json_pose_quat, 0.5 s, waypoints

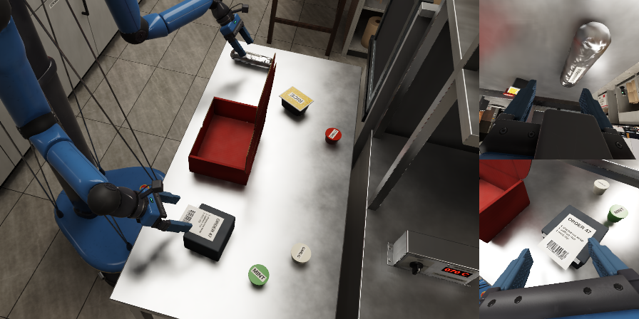R 479 -266 116, 65 40 -65, 63 -76 17, 94. L 453 514 97, 64 -5 -76, 7 100 0, 76. Base. Camera 722 -721 1067, -12 58 -81, 96 27 6
{"right": {"position": [0.479, -0.266, 0.116], "rotation": [0.068, -0.841, -0.340, -0.415], "gripper": 0.094}, "left": {"position": [0.453, 0.514, 0.097], "rotation": [0.343, 0.031, 0.939, -0.014], "gripper": 0.076}, "base": [0.000, 0.000, 0.000]}

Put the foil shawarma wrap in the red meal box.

{"right": {"position": [0.477, -0.269, 0.117], "rotation": [0.069, -0.840, -0.340, -0.417]}, "left": {"position": [0.451, 0.511, 0.100], "rotation": [0.344, 0.031, 0.939, -0.012]}, "base": [0.016, 0.026, 0.013]}
